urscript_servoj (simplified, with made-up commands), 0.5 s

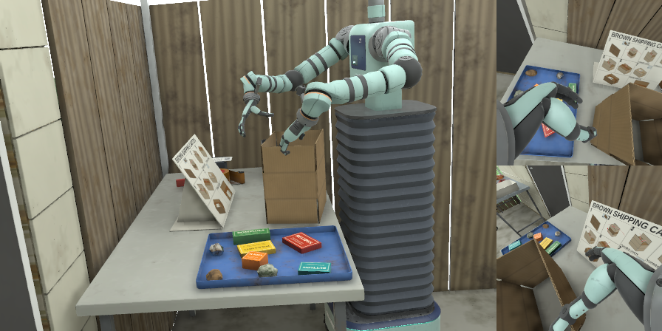R joints 58 10 -43 65 89 -78 73, 489 113 316, -51 55 -66, 86 29 -42, 81, tips 13 -27 93, 18 107 92, 3 108 93. L joints 16 75 -19 74 133 -78 47, 426 463 315, -17 -76 -63, -83 -23 51, 49, tips 12 -9 104, 18 -72 105, 3 -71 105. Torso joints 437. Base. Camera 695 2001 660, -8 -96 -25, -99 10 -8
right: servoj([1.0125, 0.1769, -0.7499, 1.1281, 1.5601, -1.3626, 1.2761])
right: rq_move(0)
right: set_thumb([0.013, -0.027, 0.093])
right: set_index([0.018, 0.107, 0.092])
right: set_middle([0.003, 0.108, 0.093])
left: servoj([0.2799, 1.3106, -0.3311, 1.2997, 2.3194, -1.3581, 0.8259])
left: rq_move(99)
left: set_thumb([0.012, -0.009, 0.104])
left: set_index([0.018, -0.072, 0.105])
left: set_middle([0.003, -0.071, 0.105])
set_torso([0.437])
set_base([0.000, 0.000, 0.0000])

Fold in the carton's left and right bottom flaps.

right: servoj([0.8228, 0.2503, -0.7498, 1.4341, 1.4245, -1.1842, 0.8172])
right: set_thumb([0.013, -0.028, 0.093])
right: set_index([0.018, 0.106, 0.093])
right: set_middle([0.003, 0.107, 0.094])
left: servoj([0.2513, 1.2057, -0.2643, 1.3056, 2.2246, -1.2511, 0.5858])
left: rq_move(150)
left: set_thumb([0.012, -0.017, 0.104])
left: set_index([0.018, -0.061, 0.105])
left: set_middle([0.003, -0.061, 0.105])
set_base([0.000, 0.000, 0.0007])
